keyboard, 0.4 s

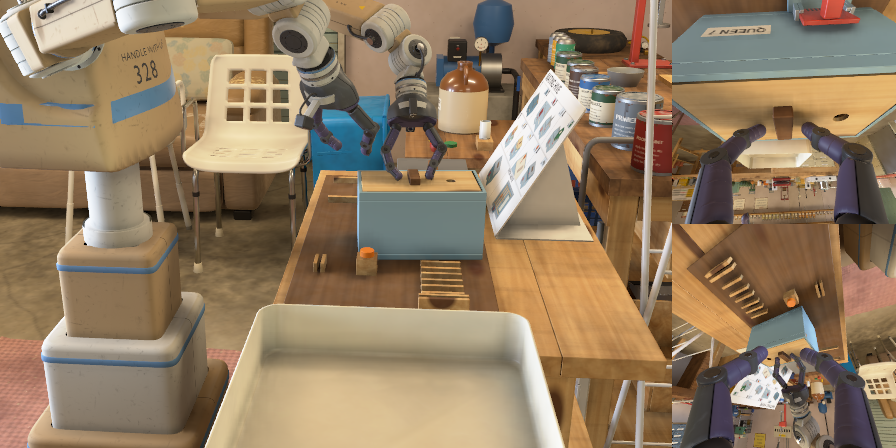R 21 342 1256, 29 84 46, -84 0 54, 37, tips 0 -27 146, 0 26 146. L 143 451 1462, 1 81 -58, 100 -1 0, 41, tips 0 29 146, 0 -29 146. Base. Camera 608, 0 35 94, 100 0 0

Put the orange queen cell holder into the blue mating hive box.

R> x1 L> a1 r34 x1 index 0 1 0
